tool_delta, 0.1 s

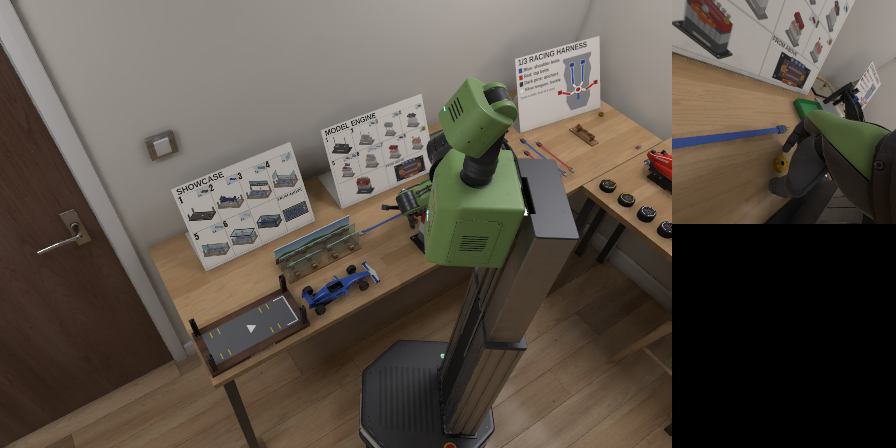R 275 1431 1206, 17 98 -5, 31 0 95, 27, tips 15 18 125, 15 77 125, 6 43 75, -10 40 66. Base. Camera 1447, 0 77 64, 100 0 0

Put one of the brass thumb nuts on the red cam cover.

R500500500500500500496t500505500i500496500m500501500r500499500 B500500500
